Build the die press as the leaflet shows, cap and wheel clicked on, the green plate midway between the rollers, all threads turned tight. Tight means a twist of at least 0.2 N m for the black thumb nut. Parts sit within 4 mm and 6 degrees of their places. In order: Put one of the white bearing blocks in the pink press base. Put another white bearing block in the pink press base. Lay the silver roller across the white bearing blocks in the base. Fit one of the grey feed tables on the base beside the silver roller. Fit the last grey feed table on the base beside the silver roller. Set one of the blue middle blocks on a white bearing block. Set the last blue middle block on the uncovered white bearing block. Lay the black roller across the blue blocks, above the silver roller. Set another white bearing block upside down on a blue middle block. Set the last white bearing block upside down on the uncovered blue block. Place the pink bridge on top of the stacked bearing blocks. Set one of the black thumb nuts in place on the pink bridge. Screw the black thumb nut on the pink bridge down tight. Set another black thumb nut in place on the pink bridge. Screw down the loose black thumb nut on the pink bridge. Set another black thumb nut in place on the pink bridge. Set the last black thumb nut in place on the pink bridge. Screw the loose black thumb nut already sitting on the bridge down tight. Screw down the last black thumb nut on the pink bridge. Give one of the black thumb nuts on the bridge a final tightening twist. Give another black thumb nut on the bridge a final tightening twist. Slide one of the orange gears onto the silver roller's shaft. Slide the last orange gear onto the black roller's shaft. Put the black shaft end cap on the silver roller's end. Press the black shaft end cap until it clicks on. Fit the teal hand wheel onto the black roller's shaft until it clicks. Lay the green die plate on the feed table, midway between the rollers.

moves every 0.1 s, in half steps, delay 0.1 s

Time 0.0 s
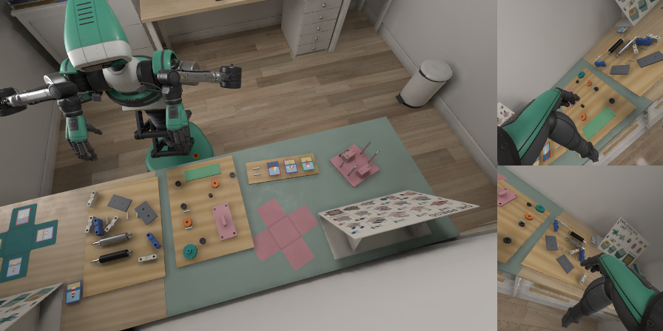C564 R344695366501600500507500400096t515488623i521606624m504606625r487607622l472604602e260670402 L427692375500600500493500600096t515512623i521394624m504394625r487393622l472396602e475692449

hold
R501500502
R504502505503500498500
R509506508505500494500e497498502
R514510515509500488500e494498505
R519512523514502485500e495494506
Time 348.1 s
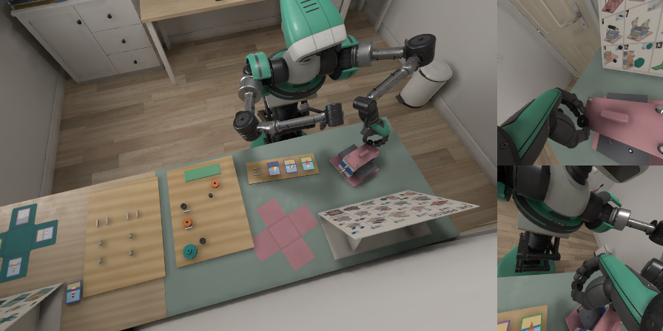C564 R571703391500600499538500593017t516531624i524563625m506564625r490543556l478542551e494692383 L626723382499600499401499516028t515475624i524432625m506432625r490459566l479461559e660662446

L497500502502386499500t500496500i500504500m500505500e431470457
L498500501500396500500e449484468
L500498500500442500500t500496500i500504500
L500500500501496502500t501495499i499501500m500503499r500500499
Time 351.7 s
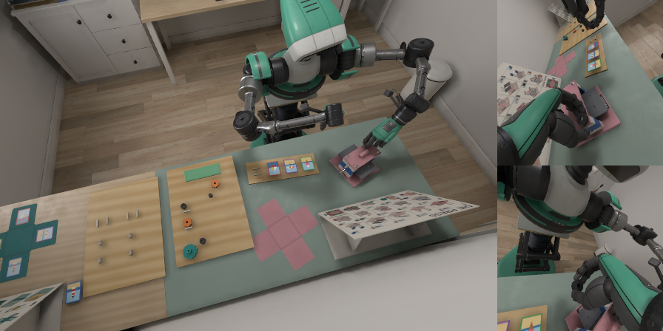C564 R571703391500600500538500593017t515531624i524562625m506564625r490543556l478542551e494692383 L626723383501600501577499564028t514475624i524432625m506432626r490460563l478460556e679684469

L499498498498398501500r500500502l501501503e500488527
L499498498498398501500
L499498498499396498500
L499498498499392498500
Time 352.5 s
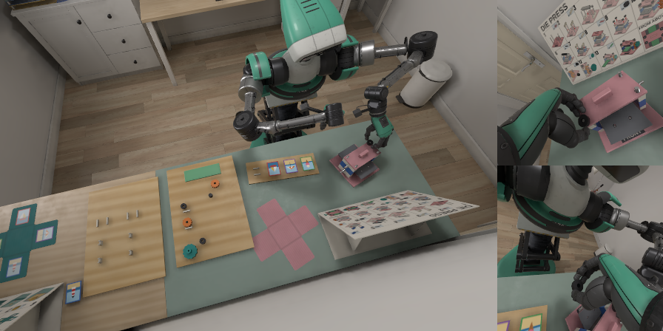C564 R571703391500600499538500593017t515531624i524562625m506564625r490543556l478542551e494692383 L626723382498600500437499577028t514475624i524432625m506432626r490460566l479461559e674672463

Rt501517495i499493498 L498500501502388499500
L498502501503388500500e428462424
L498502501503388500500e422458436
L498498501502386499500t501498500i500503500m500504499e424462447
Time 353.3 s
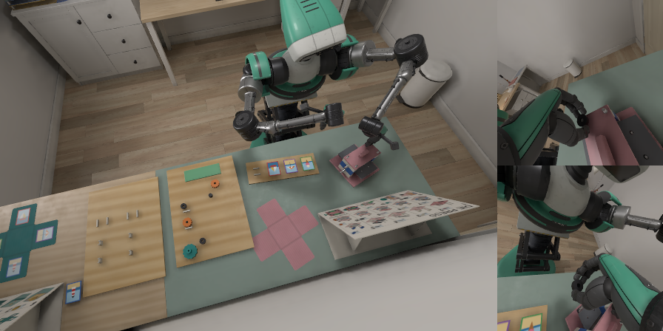C564 R571703391500600499538500593017t515532624i524563625m506564625r490543556l478542551e494692383 L626723382500600500425500434021t515471624i524436625m506435626r490460566l479461559e646656436

Rt501519494i499491497 L500500500500550500500t502483495i498508497m500508496r500500497l500500498
L500500500500590500500t503473490i498513496m499513494l501500497
Ri498490497 L500498503500608500500t502476491i498511497m500511495r500500497
Rt502520493m499489495 L501496502500610500500t501476491i498511497m500512495r500500497l501499497
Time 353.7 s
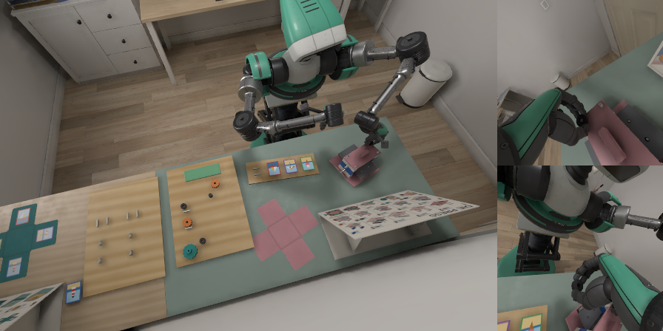C564 R571703391500600500538500593016t515532624i525562625m506564625r490543556l478542551e494692383 L626723382499600500404499471016t516469624i524439625m506437625r490460563l479461557e648655439

Rt502521493 L501496502502610499500t500478492i498510497m500511496r500500497
Rt502521492 L501498502500610500500t499481493i499509497m499509496l500500498e573536568
L502498503500608500500t499484495i499507498m499507497r500500497l500500498e584564573
L504496502500608500500t498487496i500505498m500506498l500500498
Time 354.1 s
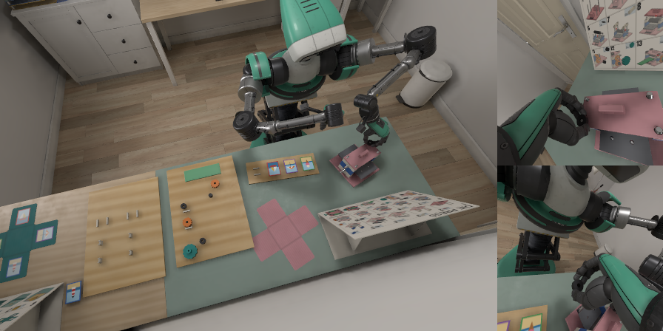C564 R571703391500600500538500593016t515532624i524562625m505564625r490543556l478542551e494692383 L625723382499600501414499551016t517469624i523439625m506437625r490460560l479460554e661659452

L506496501500608500500t498490497m501505498r500499497l500499498
L504498502500610500500t497491498i500503499m501504499e552566584
L504498502500608500500t497492498m500503499l500499499
L504498502501604502500t497491497r500499499l500499499
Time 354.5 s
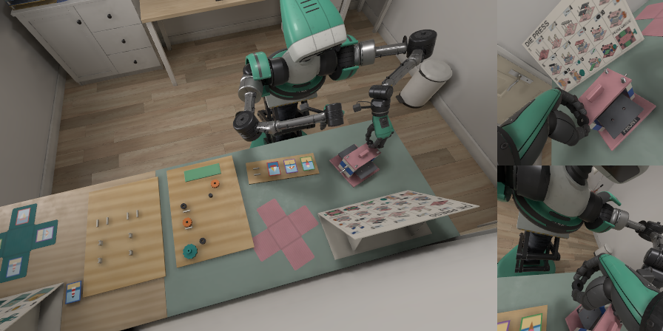C564 R571702391500600499538500593016t515532624i524563625m505564625r490543556l478542551e494692383 L625723382500600501478499597018t517470624i524438625m507437625r490459557l479460552e675673468

L506498501500602503500t497492498
L506498501500600503500t497494498l500499499e508526514
L504498499500600503500t497493498m500505498r499499499
L503500500501600502500
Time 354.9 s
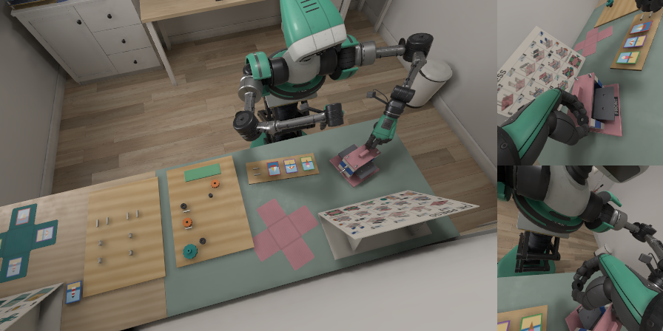C564 R571703391500600499538500593016t515532624i524563625m505564625r490543556l478542551e494692383 L625723383501600501550499586018t516469624i524437625m506436626r490458557l478458551e679682475

L503500500501602502500t497492498i499505499r499499499
L501498502502606503500m500506498
L500498500502586503500t499496499i499503499m500503499
Rt502520493i498489496 L500498500502548503500t501500500i500499500m500501500
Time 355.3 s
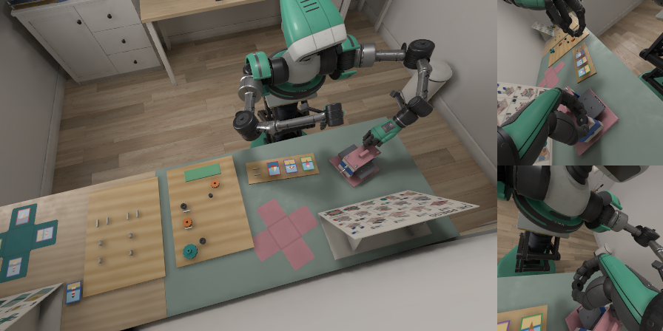C564 R571703391500600499538500593016t515532624i524563625m505564625r490543556l478542551e494692383 L626723383501600500596499529018t515469624i524438625m507435626r489457556l478458551e678683466

L500498500501516502500t501501500m500499500
Lt500501500i500498500m500498500
Lt500502500i500498500m500497500
Lt500503500i500497500m500497500
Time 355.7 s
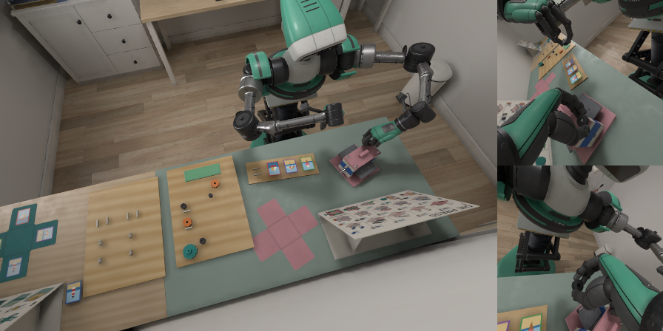C564 R571703391500600499538500593016t515532624i524562625m505564625r490543556l478542551e494692383 L626723383500600500599500516021t516471624i524436625m507434626r489457556l478458551e676683461

hold
Lt499502500i500497500r500501502l500501501
Lr501502506l501502505
Lt499501500m500500499r500501505l500502504
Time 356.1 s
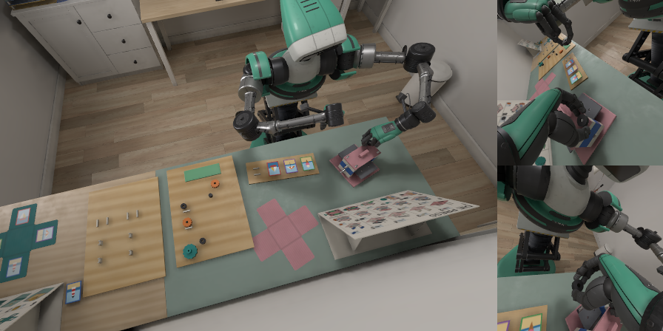C564 R571703391500600500538500593016t515532624i524562625m505564625r490543556l478542551e494692383 L626723383500600500599500516027t516474624i524432625m507431626r490458557l478459551e676683460

Lr500501503l501502506
L500500500500476500500r500500502
L500500500499432498500r500500502l501500504
L501498502499402498500r500500502l500500502
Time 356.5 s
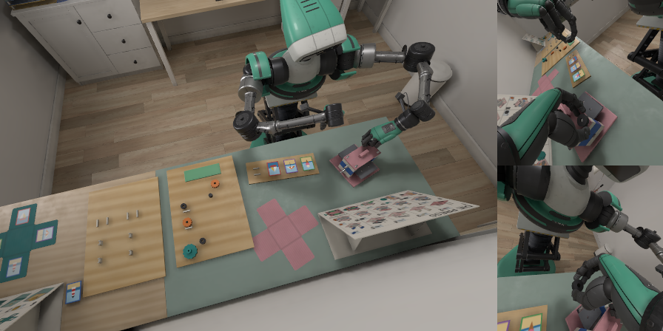C564 R571703391500600500538500593016t515532624i524562625m505564625r490543556l478542551e494692383 L626723382501600501596499529028t515474624i524431625m507431625r490459562l479461558e677683462

L501496502498396501500r500500502e512502563
L500498500498396501500r500500502l500500501
L499498498500398500500r500500502
L499498498500398500500
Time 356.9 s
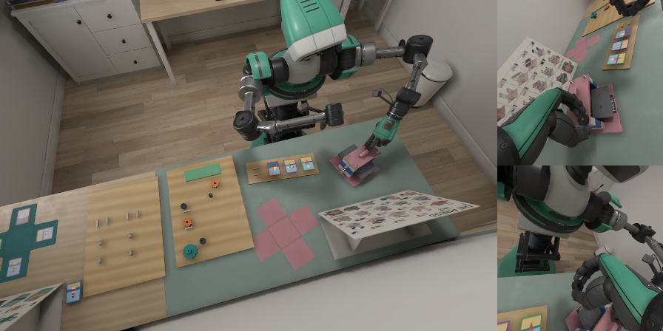C564 R571703391500600499538500593016t515532624i524562625m505564625r490543556l478542551e494692383 L626723383500600501548499587028t515475624i524431625m507431625r490459565l478461559e679684474

L497498500499396498500e491468482
L497498500499392498500
L499498498499390498500e469436438
L499500498499388498500
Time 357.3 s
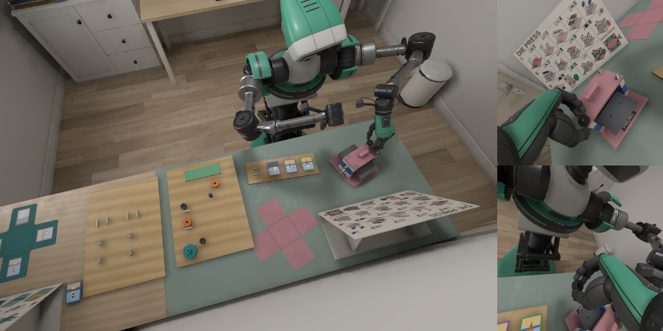C564 R571703391500600499538501593016t515532624i524562625m505564625r490543556l478542551e494692383 L626723382499600501473499596028t515475624i524431625m507431625r490459565l478461560e678678471

L499500498499386498500
L498500501500386500500e435446409
L498500501502388499500
L498500501502388499500e429470418
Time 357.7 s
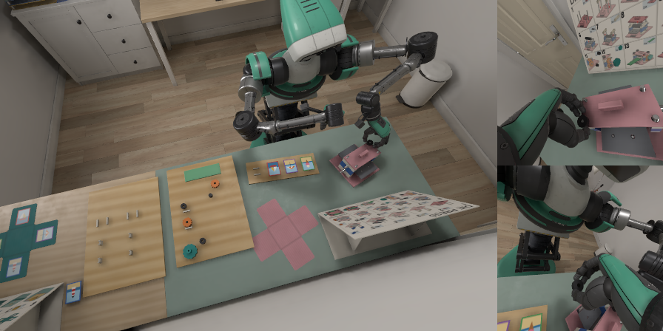C564 R571703391500600499538500593016t515532624i524562625m505564625r490543556l478542551e494692383 L626723382499600499411499545028t515475624i524431625m507431625r490459565l478461560e667666454

L498502501503388500500e427468432
Rt501520493m501490496 L498500501503388500500t500497500i500503500m500502500e424462447
L498498501502388499500t500495500i500505500m500504500e428468456
L498498501500396500500m500504500e445482466
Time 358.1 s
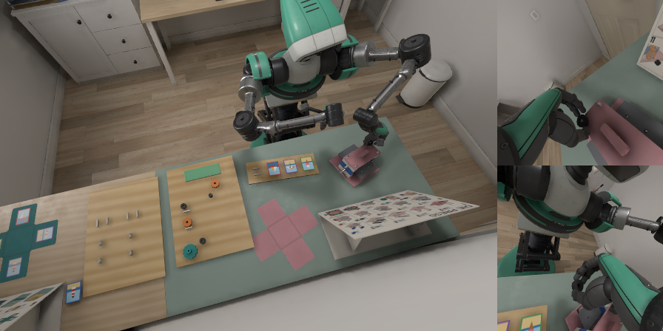C564 R571703391500600499538500593016t515532624i524562625m505564625r490543556l478542551e494692383 L626723382500600500407499464026t515473624i524433625m507432625r490459565l478461560e652658440

L500498500500440500500t500499500i499501500m499500500
L500500500500494500500t501492498i499503499m500503499l501500499
L501500502500550500500t502481494i498509497m499508497r500500497l501500497
L501498502500590500500t503473490i498513496m500512495e526486535
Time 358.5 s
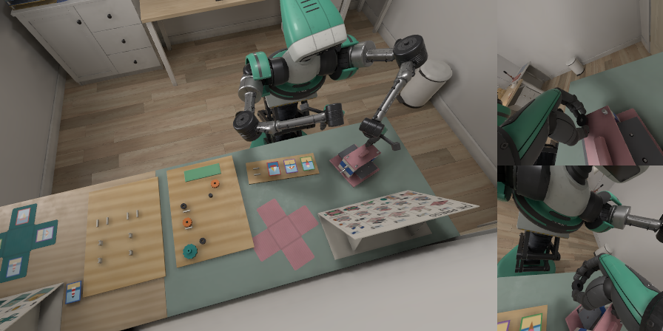C564 R571703391500600500538500593016t514532624i524562625m506564625r490543556l478542551e494692383 L626723382500600500421500438020t515470624i524436625m506435625r490459565l479461559e645656436

L501498502500606500500t503475491m500510496r500500497
L501496502500610500500t502475491i499513496m500510496r500500497l501500497
L503496500500610500500t502477491i499512496m500509496
L503498500502610499500t501479492i499511496m500508497r500500497e579548563
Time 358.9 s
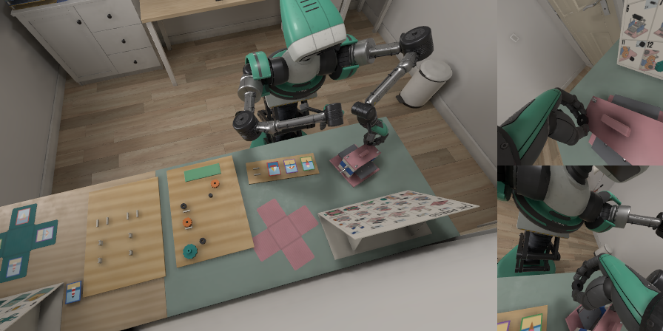C564 R571703391500600500538500593016t514532624i524562625m506564625r490543556l478542551e494692383 L626723382499600500401499512017t516469624i524437625m506437624r490460561l479461556e653654445

L503496500500608500500t501481494i498508498m500506498r500499497l500500498
L503496500500608500500t500484495i498507498m500505498l500500498
L503496500500610500500t500485495i498506498m500504498r500499497
L503498500500610500500t499487496i499506498m500503499l500499498
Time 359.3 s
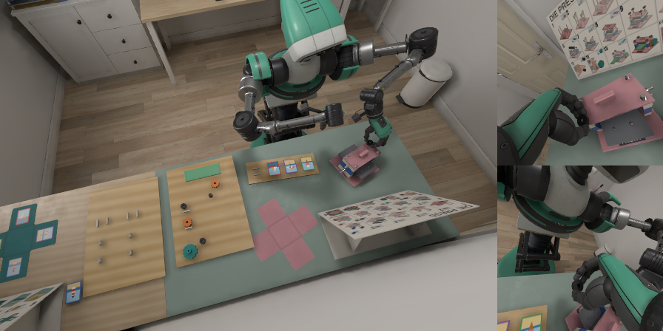C564 R571703391500600500538500593016t514532624i524562625m506564625r490543556l478542551e494692383 L625723382500600501441499581018t516470624i524437625m506437624r490459558l479461553e670665460

L503498500498606501500t499488497i499505498r499499498
L504498499500604503500t499487496i499507498e525552554
L504498499501602502500m500504498r500499499l500499499
L503498500501600502500r500499499
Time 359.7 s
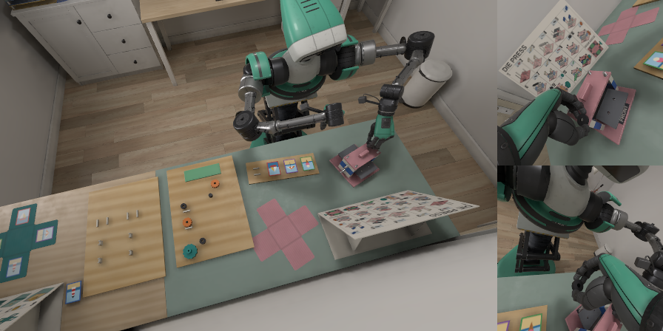C564 R571703391500600499538500593016t514532624i524562625m506564625r490543556l478542551e494692383 L625723383500600501506499600018t516469624i524436625m506437625r490458556l479460551e678679474

L502498499501600502500t499487496m500505498l500499500
L502498499502604503500t499486496i498509498m500506498l500499500
L500498500502606503500t499485495i498509497
Rt503521493 L498498501502608503500
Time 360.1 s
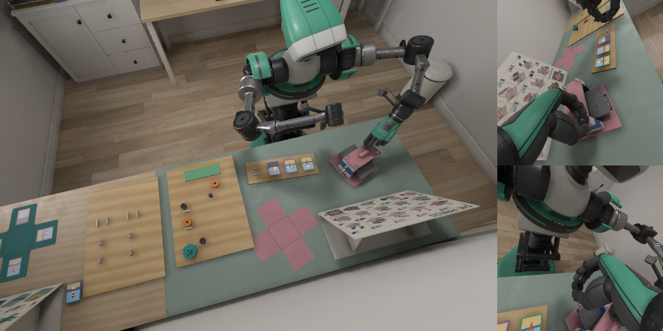C564 R571703391500600499538500593016t514532624i524562625m506564625r490543556l478542551e494692383 L626723383502600501579498561018t516469624i524436625m506436625r490457556l478458551e679683472

L498498501501584504500t499493498i500504499m500503499
L497498500501544504500t501500500i501500500m500501500
Lt501501500i500498500m500499500
L497496502502502499500t500501500i500497500m500498500
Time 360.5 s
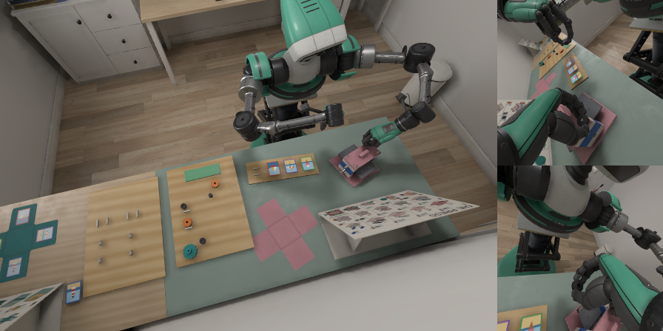C564 R571703391500600499538500593016t515532624i524562625m506564625r490543556l478542551e494692383 L626723382500600500599500516020t516471624i524436625m506436625r490457556l478458551e676683461

L498498501t500501500i500497500m500497500
L498498501500500500500t500501500i500497501m500497500
Li500498500
Lt500501499m500499500
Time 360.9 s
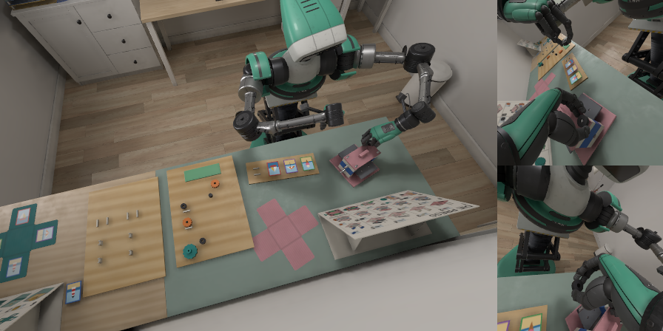C564 R571703391500600499538500593016t515532624i524562625m506564625r490543556l478542551e494692383 L625723383500600500599500516025t516473624i524432625m506433625r490457556l478458551e676683460

L500500500
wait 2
L501500502500474500500t500501501r500501504l500501501
L503500500499434498500l501502505e514498552
L503498500499408498500r500502506l500502504
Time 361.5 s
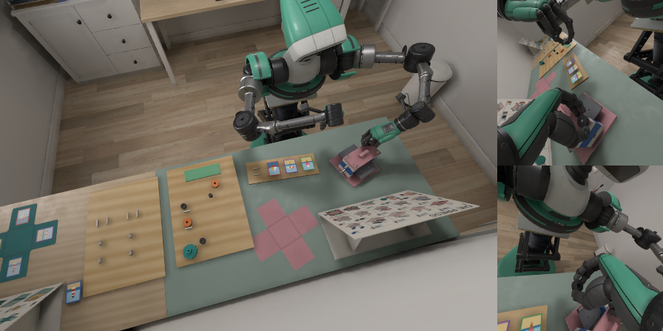C564 R571703391500600500538500593016t515532624i524562625m506564625r490543556l478542551e494692383 L625723382500600500597500523027t516474624i524431625m506432625r490458556l478458551e677683462

L501496502498400501500m500499500r500501503l501502504
L500498500498400501500l501501504
L499498498500400500500r500500502l501500504
L499498498500400500500
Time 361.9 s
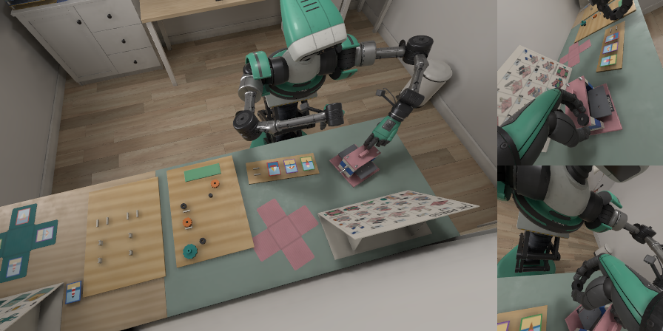C564 R571703391500600499538500593016t515532624i524562625m506564625r490543556l478542551e494692383 L626723383500600501566499575028t515475624i524431625m506432625r490459561l478461556e679684474

L499498498499400498500r500500502l500500502e493468490
L499498498499398498500r500500502
L500498500499398498500r500500502
L499498498499400498500r500500502e466442433
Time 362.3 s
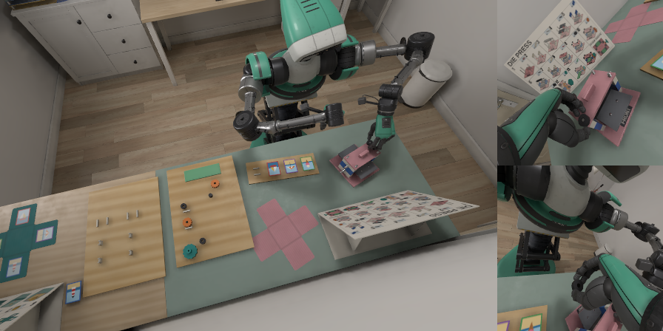C564 R571703391500600499538500593016t515532624i524562625m506564625r490543556l478542551e494692383 L626723382500600501489499599028t515475624i524431625m506431625r490459564l478461560e678678472

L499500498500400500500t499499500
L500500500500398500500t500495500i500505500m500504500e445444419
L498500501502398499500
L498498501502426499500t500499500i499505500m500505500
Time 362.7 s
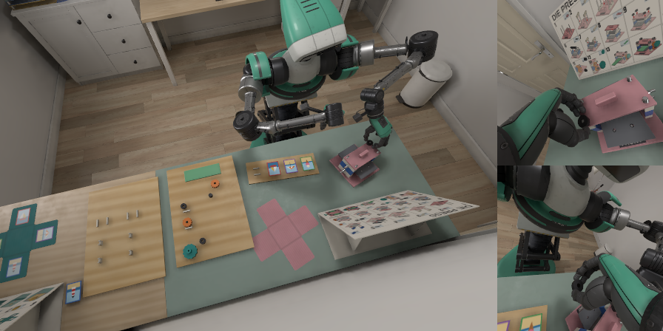C564 R571703391500600499538500593016t515532624i524562625m506564625r490543556l478542551e494692383 L626723382499600500431499573028t515474624i524431625m506431625r490459566l478461560e669667457

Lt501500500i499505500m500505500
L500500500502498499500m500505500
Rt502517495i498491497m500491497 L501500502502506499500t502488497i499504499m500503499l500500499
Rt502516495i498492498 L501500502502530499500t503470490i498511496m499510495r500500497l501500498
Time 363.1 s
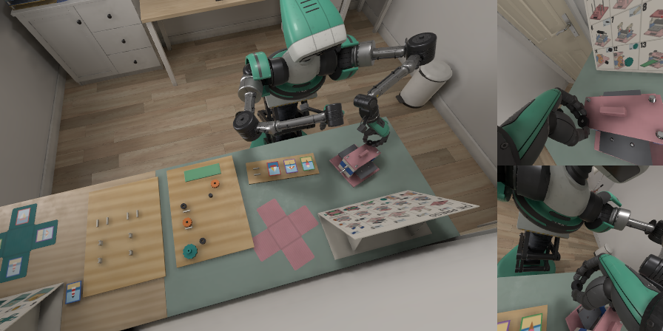C564 R571703391500600499538500593015t515532624i524562625m506564625r490543556l478542551e494692383 L626723382499600499408500539021t514474625i523438626m506437625r490459566l478461560e664664450

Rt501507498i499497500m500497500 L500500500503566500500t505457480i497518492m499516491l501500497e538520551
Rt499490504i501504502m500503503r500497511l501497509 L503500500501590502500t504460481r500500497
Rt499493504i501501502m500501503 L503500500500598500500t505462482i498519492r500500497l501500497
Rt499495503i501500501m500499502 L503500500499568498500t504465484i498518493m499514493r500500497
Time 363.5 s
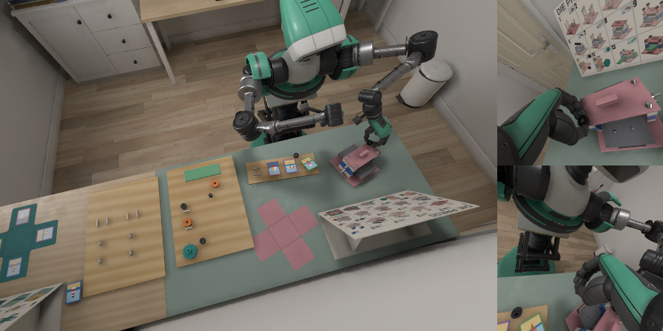C564 R571702391500600499538500593000t516545621i523556624m506555623r490542557l479541552e494692383 L626723382499600501432499573016t515470624i522438625m506439624r490459563l479461557e671668459

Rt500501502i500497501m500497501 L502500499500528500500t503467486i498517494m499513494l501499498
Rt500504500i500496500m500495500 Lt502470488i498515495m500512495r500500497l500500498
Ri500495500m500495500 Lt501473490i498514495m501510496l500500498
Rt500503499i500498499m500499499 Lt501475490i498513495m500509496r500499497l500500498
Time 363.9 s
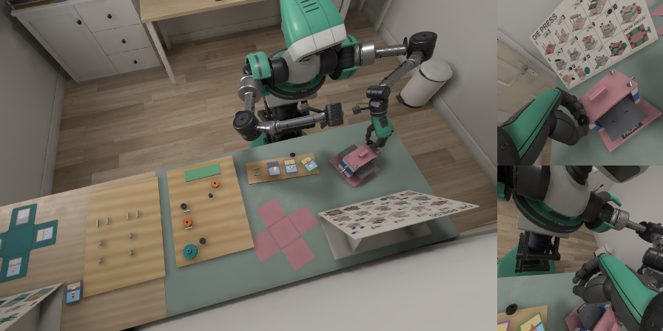C564 R571703391500600499538500593000t515540625i524556626m506554625r490540566l479539560e494692383 L625723382500600500457499590016t515470624i523438625m505439624r490460560l479461555e675674466

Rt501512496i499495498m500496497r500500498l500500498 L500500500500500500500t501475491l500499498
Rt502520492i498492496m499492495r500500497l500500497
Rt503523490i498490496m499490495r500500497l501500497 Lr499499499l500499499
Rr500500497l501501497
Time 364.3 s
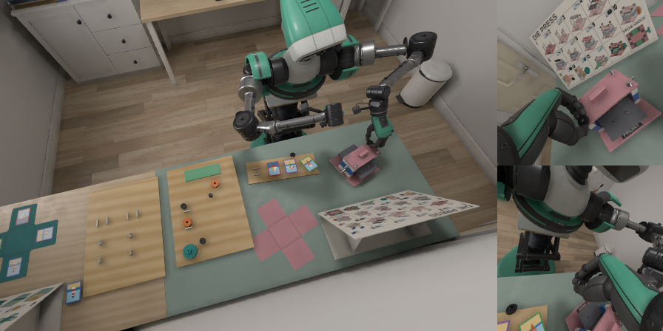C564 R571703391500600499538500593000t515545624i524552625m506552624r490540565l479539558e494692383 L625723382500600500457500590017t515470624i523438625m505439625r490459557l479460552e675674466

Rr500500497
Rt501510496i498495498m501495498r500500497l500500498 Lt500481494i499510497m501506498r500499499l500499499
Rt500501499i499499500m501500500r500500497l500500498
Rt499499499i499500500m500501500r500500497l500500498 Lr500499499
